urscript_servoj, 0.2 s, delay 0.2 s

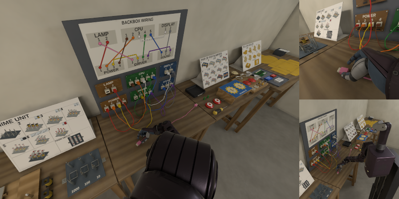R joints -8 30 34 44 102 -65 -54, 310 -415 890, 27 68 -68, 95 -32 5, 17, tips 13 19 105, 13 60 106, 5 37 63, -8 34 56, -18 33 50. Torso joints 902. Base. Head -65 43. Camera 85 -78 1629, 31 -66 -68, -90 -43 0
servoj([-0.1413, 0.5193, 0.5949, 0.7647, 1.7753, -1.1414, -0.9441])
rq_move(201)
set_thumb([0.013, 0.019, 0.105])
set_index([0.013, 0.060, 0.106])
set_middle([0.005, 0.037, 0.063])
set_ring([-0.008, 0.034, 0.056])
set_little([-0.018, 0.033, 0.050])
set_torso([0.902])
set_base([0.000, 0.000, 0.0000])
set_head([-1.1308, 0.7515])

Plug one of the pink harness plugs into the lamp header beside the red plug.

servoj([-0.0586, 0.5263, 0.5872, 0.5931, 1.7750, -1.1567, -1.0622])
set_thumb([0.012, 0.018, 0.105])
set_base([0.000, 0.000, -0.0001])
